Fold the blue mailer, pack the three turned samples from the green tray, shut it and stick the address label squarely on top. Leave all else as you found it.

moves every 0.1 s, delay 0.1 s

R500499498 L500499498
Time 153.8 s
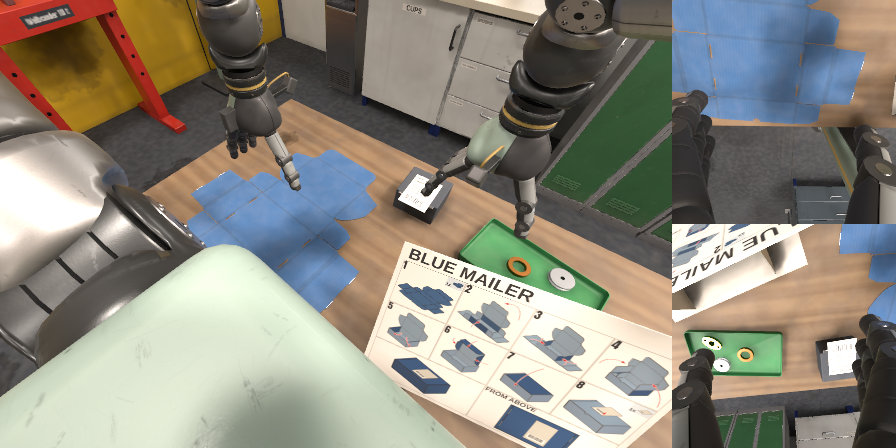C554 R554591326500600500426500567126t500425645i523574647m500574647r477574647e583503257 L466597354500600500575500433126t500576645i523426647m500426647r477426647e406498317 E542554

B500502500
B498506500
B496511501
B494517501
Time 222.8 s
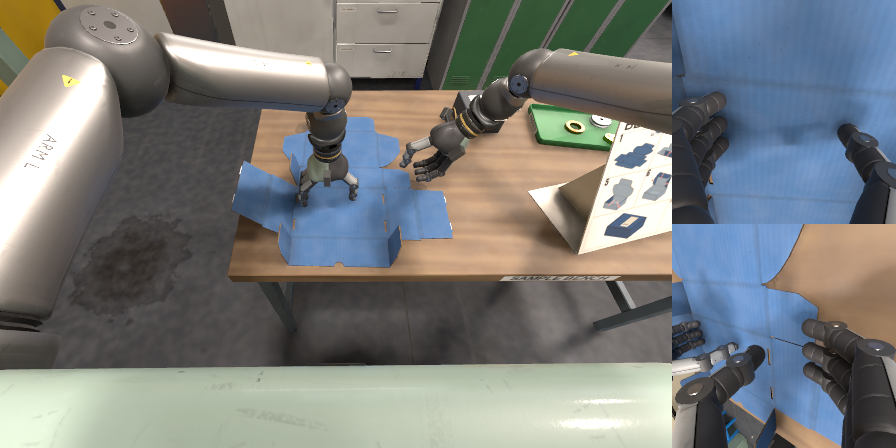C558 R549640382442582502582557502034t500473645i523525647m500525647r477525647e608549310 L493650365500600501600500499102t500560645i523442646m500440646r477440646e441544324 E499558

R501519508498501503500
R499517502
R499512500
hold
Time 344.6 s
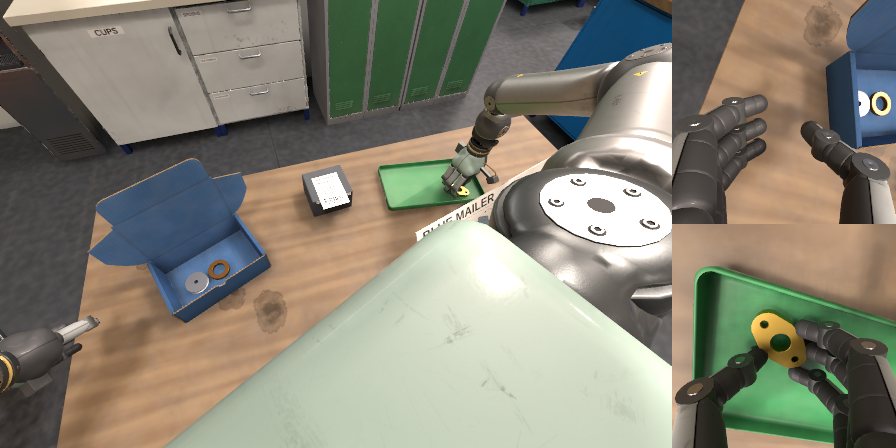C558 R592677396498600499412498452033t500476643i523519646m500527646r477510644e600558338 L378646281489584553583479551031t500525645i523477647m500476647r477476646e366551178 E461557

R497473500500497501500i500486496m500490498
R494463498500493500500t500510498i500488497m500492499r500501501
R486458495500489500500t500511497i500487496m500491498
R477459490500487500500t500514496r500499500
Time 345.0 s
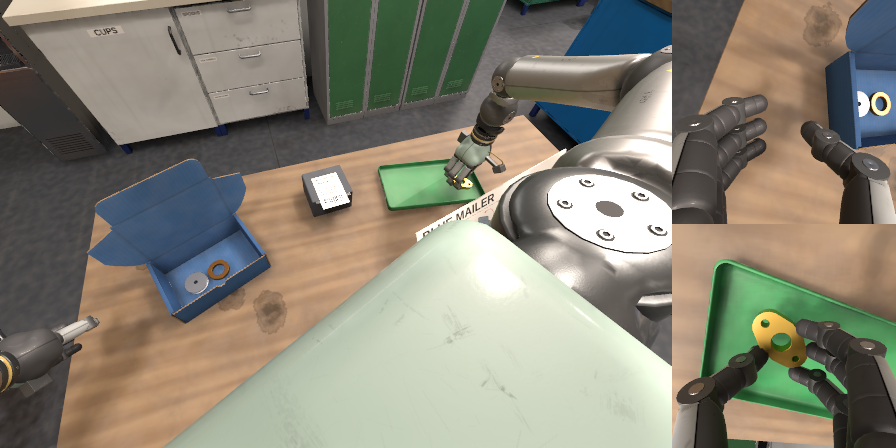C558 R590665396498600499416497446033t500476644i523519647m500527646r477510645e604556334 L378646281489584553583479551031t500525645i523477647m500476647r477476646e366551177 E461557

R467470484500486500500t500516494i500486495m500490497
R458484479500485500500
R454493476500485500500t500517494i500485494m500489497r500498499
R453495475500485500500
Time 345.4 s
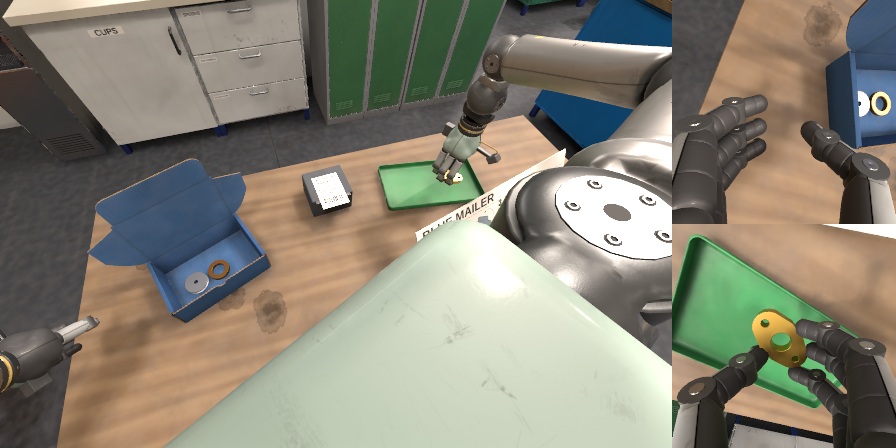C558 R575655389498600499430498429032t500477644i523519647m500527646r477510645e608553330 L378646281489584553583479551031t500525645i523477647m500476647r477476646e366551177 E461557

R453495474500486500500
R454496474499486500500
R454496475499486500500
R453496475500485500500
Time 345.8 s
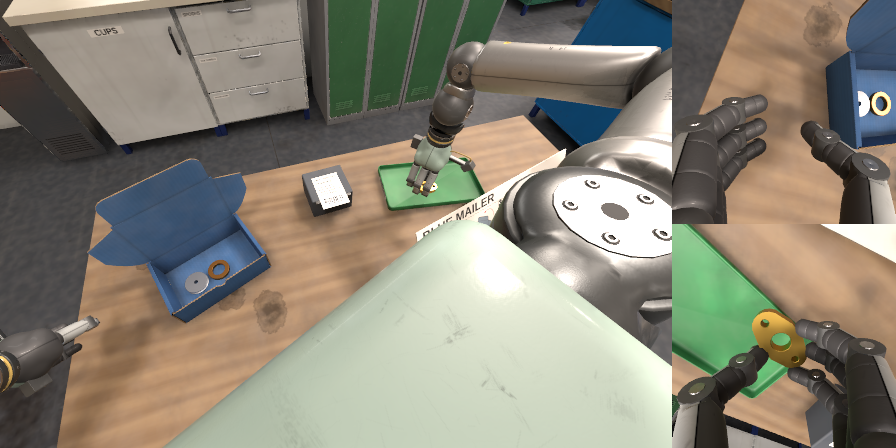C558 R554653378499600498447498415032t500477644i523519647m500527646r477509644e605553333 L378646281489584553583479551031t500525645i523477647m500476647r477476646e366551177 E461557

R454496474500485500500
R454496474500485501500e479500520
R454497474499485501500i500484494r500499500e475499522
R454497475500485500500
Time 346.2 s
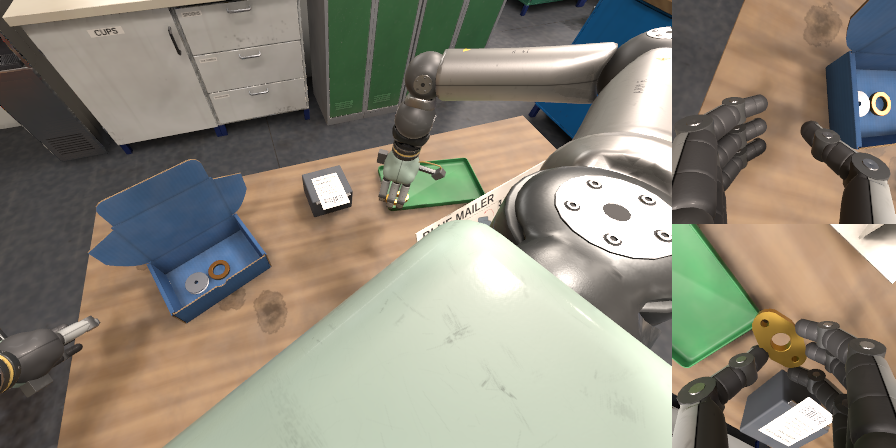C558 R534653367499600498468498405032t500477644i523519647m500527646r477509644e598555340 L378646281489584553583479551031t500525645i523477647m500476647r477476646e366551177 E461557

R455497475500484500500
R454497474500484500500
R455498474499484500500
R454498474499483500500e456501521
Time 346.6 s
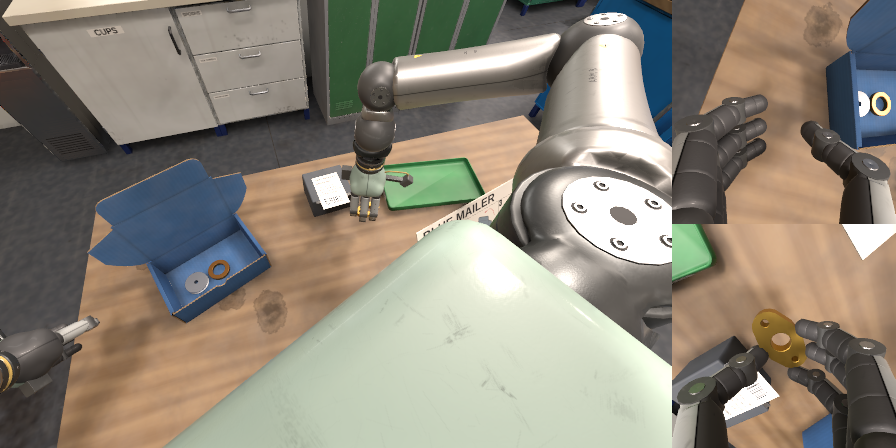C558 R514651357500600498491498400032t500477644i523519647m500527646r477509644e584555350 L378646281489584553583479551031t500525645i523477647m500476647r477476646e366551177 E461557

R454498475500484501500e450494520
R454498475500484501500e448492517
R453498477500484500500e443491514
R453499481500484500500e441489511
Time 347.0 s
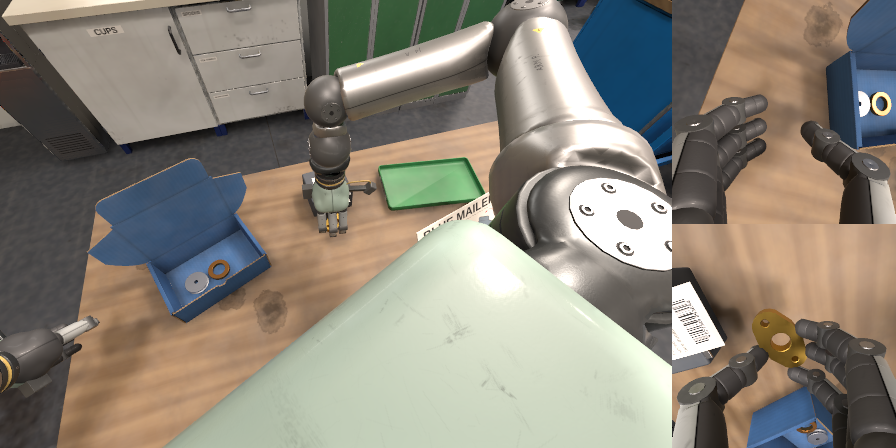C558 R494651346500600497516497401032t500477644i523519647m500527646r477509644e564553358 L378646281489584553583479551031t500525645i523477647m500476647r477476646e367551177 E461557

R451499485500484500500e441491506
R450500488500484500500
R450500491500484501500
R449500494500484501500r500500501
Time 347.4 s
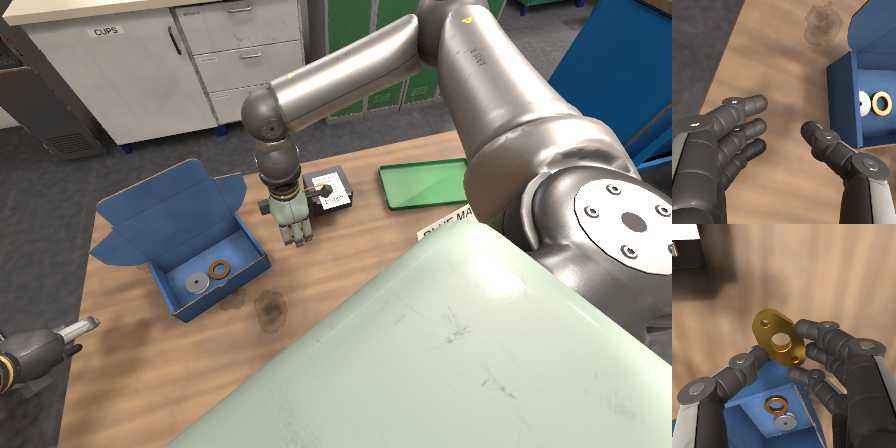C558 R472652340502600497540497408032t500477644i523519647m500527646r477509644e538551360 L379646281489584553583479551031t500525645i523477647m500476647r477476646e367551177 E461557

R449501495500485501500
R449501495500485501500
R450500495501485500500
R453502496501486500500
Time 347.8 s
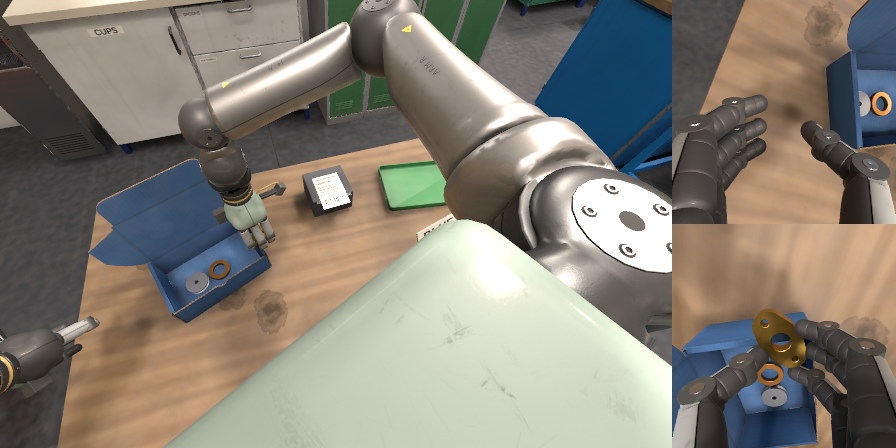C558 R449652338502600497560497420032t500477644i523519647m500527646r477510645e516551356 L379646281489584553583479551031t500525645i523477647m500476647r477476646e367551177 E461557

R466511497500490501500
R481521498500494501500
R494531500e484515491
R500538500e490521493
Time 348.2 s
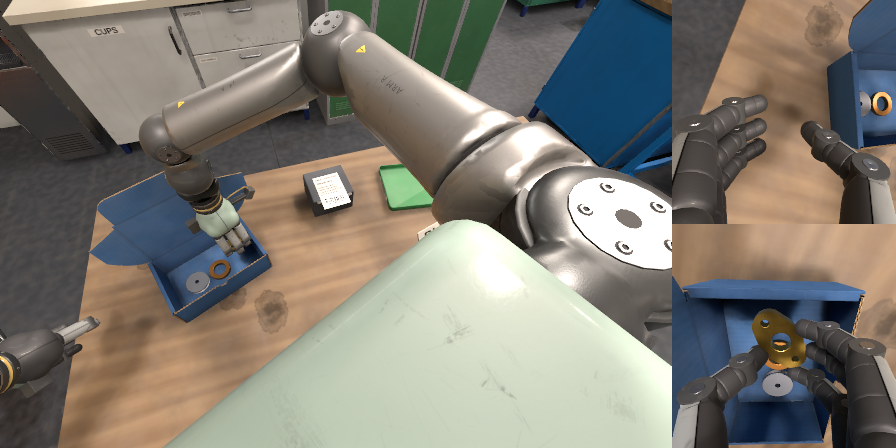C558 R436659337502600498570497429032t500477644i523519647m500527646r477509645e501555350 L379646281489584553583479551031t500525645i523477647m500476647r477476646e367551177 E461557

R501538500e492523493
R502533500e495522494
R501521500
R502515499
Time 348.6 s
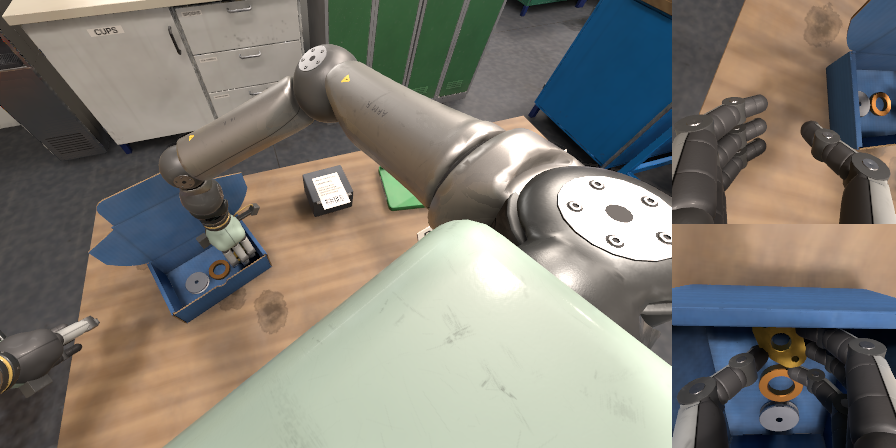C558 R436675337502600498570497429032t500477644i523519647m500527646r477509645e497563347 L379646281489584553583479551031t500525645i523477647m500476647r477476646e367550177 E461557

R501506500
hold
hold
R501499500
hold
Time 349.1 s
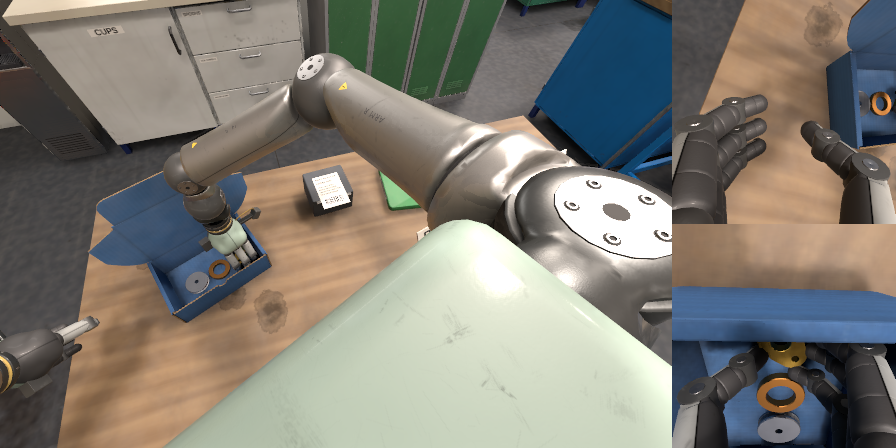C558 R435677337502600498570498429032t500477644i523519647m500527646r477510645e496566346 L379646281489584553583479551031t500525645i523477647m500476647r477476646e367551177 E461557

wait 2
Rt500514496i500486495m500491498r500499499
Rt500506498i500494498m500496499
Rt500500499i500501500m500501500r500501500
Rt500499500
Rm500501500r500502501
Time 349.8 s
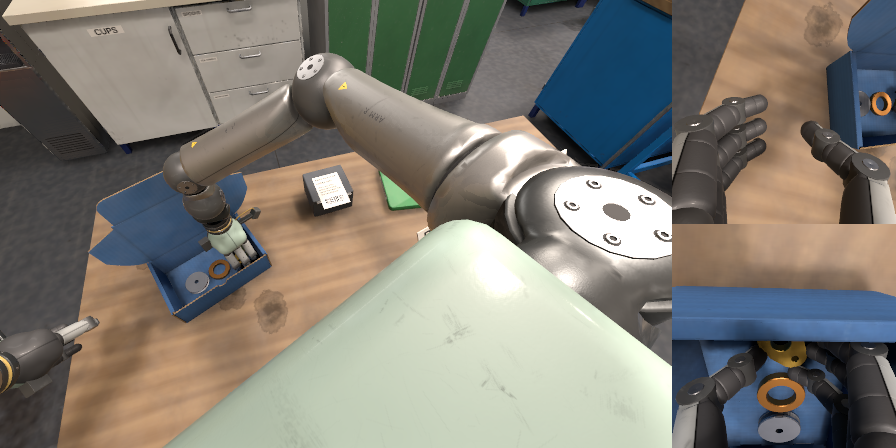C558 R435677337502600498570497429035t500475644i523520647m500528646r477510645e497565346 L379646281489584553583479551031t500525645i523477647m500476647r477476646e367551177 E461557

Rt500499500i500501500m500501500
Rt500498500i500502500m500502500r500504500
Rt500493500i500507500m500506500r500510500
Rt500488500i500514499m500509500r500518500
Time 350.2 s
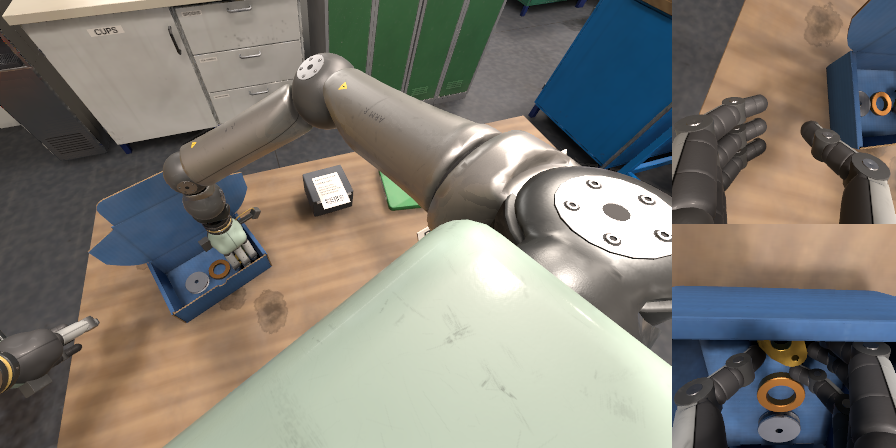C558 R435677337502600498570497429038t500473644i523522647m500530646r477512645e496565346 L379646281489584553583479551031t500525645i523477647m500476647r477476646e367551177 E461557

Rt500489501i500511500m500506500r500520501
Rt500491501i500505500r500514501
Rt500494501m500499500r500506501
Rt500495500m500498500
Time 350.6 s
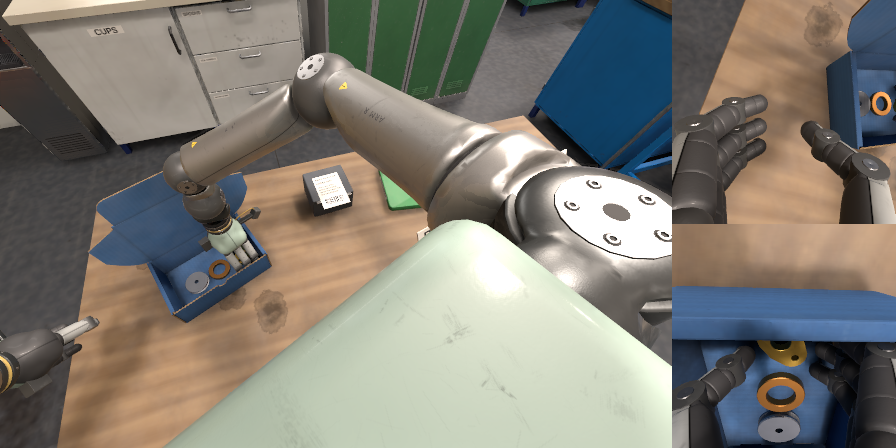C558 R435677337502600498570497429055t500463645i523533647m500536646r477532646e497565346 L379646281489584553583479551031t500525645i523477647m500476647r477476646e367551177 E461557

R502491500t500496500m500497500 L501498503499496494500
R503480500m500497500 L499497507498491487500
R502466500t500503500 L498495510498486480500
R502456500t500501500i500499500m500499500r500499500 L498494512497483476500
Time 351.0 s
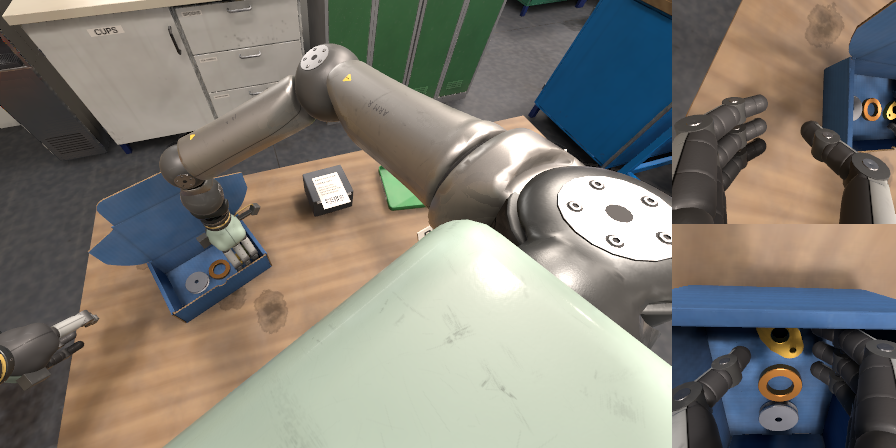C558 R436671337502600498570497429056t500460645i523533647m500533646r477532647e498563347 L378645282495586551575469559031t500525645i523477647m500476647r477476646e367550179 E461557

R506454503499501501500t500504500i500495500m500496500r500495500 L498494512497482475500
R511456508498503504500t500507500m500495500r500495500 L498495513497482474500
R521466517496506507500t500510500i500495500m500495500r500495500 L498495513497482474500
R531474526493508510500t500512500i500495500m500495500r500495500 L498495513497482474500
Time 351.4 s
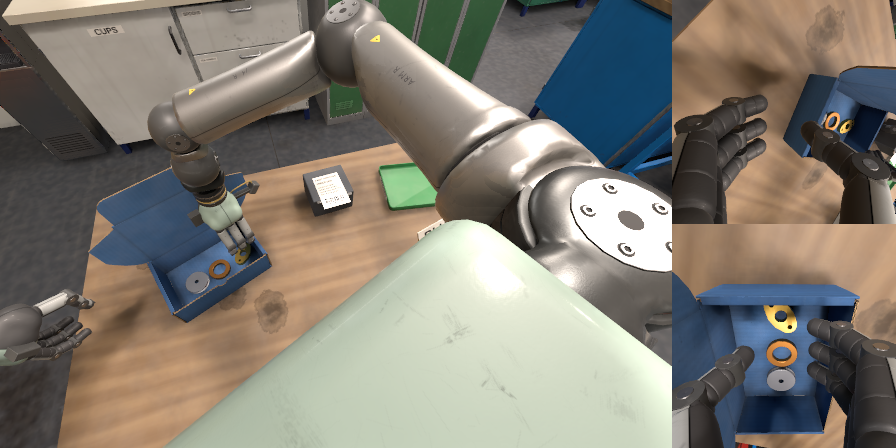C558 R439652340497600496568499426047t500465645i523529647m500530647r477528647e506552352 L377644288516586549539449577031t500525645i523477647m500476647r477476646e366550184 E461557

R535479530492510512500t500505500i500496500m500495500r500496500e570496519 L498495513498482474500
R535480530492510513500t500505500i500497500m500496500e571498512 L498496512497482474500
R528477531492511514500t500505499i500497499r500497499e566499505 L498496511497482474500
R519473533492512515500t500501500i500499500m500499500r500499500 L497496511498482474500
